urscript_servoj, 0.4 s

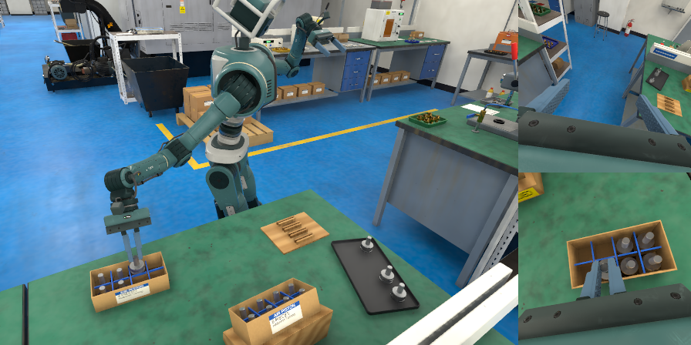R joints -43 10 106 84 -117 76 -41, -155 -697 84, 31 -51 -81, -85 -53 1, 13. L joints 61 57 -7 132 -91 88 22, 398 200 487, 68 -55 -48, -64 -76 -4, 110. Torso joints 485. Base. Camera 212 -1292 726, -7 86 -51, 99 10 4
servoj([-0.7542, 0.1776, 1.8489, 1.4744, -2.0423, 1.3230, -0.7176]) # right
rq_move(226) # right
servoj([1.0622, 0.9912, -0.1232, 2.3067, -1.5922, 1.5352, 0.3792]) # left
rq_move(0) # left
set_torso([0.485])
set_base([0.000, 0.000, 0.0000])

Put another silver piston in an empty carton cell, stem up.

servoj([-0.7100, 0.1737, 1.8365, 1.4279, -2.0689, 1.2848, -0.7706]) # right
rq_move(255) # right
servoj([1.0585, 0.9922, -0.1213, 2.3078, -1.5926, 1.5339, 0.3783]) # left
set_base([0.000, 0.000, -0.0001])
